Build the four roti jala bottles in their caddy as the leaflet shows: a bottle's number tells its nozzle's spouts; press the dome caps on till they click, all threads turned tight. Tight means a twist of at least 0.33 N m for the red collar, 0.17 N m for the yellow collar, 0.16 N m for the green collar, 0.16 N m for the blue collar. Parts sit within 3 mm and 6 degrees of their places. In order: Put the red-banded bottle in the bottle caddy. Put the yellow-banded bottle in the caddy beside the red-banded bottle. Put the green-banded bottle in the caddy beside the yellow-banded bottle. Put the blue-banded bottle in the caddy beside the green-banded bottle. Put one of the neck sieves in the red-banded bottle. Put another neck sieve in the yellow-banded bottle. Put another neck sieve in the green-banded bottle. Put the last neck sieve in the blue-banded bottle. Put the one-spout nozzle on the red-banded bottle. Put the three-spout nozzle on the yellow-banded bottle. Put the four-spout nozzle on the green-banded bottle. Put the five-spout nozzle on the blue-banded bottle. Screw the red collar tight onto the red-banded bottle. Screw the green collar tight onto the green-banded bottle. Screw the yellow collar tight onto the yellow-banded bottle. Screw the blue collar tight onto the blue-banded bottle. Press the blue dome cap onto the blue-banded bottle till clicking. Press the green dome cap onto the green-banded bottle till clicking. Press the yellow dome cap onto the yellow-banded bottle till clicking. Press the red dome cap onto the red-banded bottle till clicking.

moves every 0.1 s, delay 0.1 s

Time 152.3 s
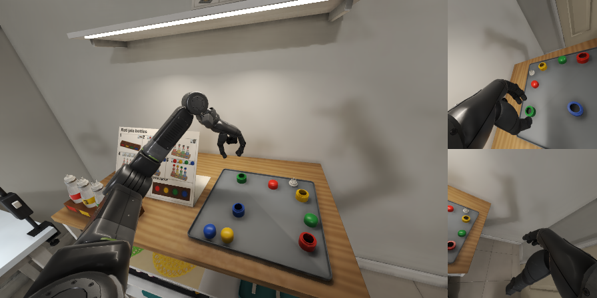C529 R593525278500600500563500578096t515488623i521606624m504606625r487607622l472604602e614526209 L503577379500600499403500476036t515479624i524427625m506428625r490460566l479461560e430572336

L544515534501519500500
L537528530501516500500
L529540524501512499500
L518550516502508499500
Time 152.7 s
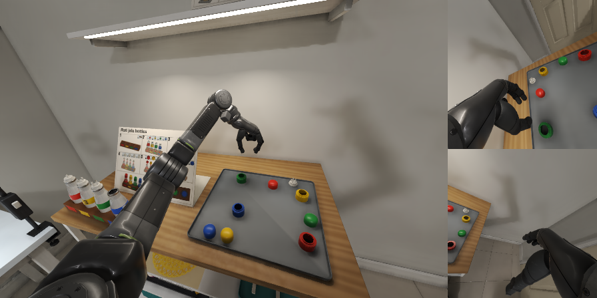C529 R593525278500600500563500578096t515488623i521606624m504606625r487607622l472604602e614526209 L520583392499600498400499501036t515479624i524427625m506428625r490460566l479461560e455568341

L510552510
L504543504501502500500
L501531501
L500516500
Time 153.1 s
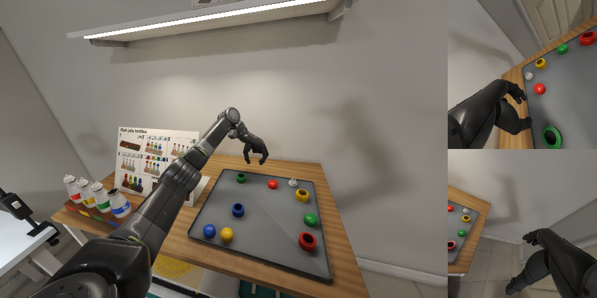C529 R593525278500600500563500578096t515488623i521606624m504606625r487607622l472604602e614526209 L525602397500600499400500509036t515479624i524427625m506428625r490460566l479461560e462572340

L499506499
hold
hold
hold
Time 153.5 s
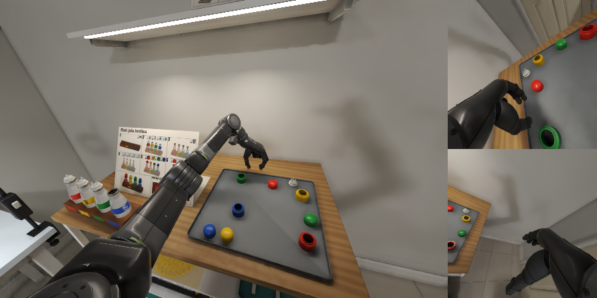C529 R593525278500600500563500578096t515488623i521606624m504606625r487607622l472604602e614526209 L525606397500600500400500509036t515479624i524427625m506428625r490460566l479461560e462575339

hold
hold
L499498498
L498498497
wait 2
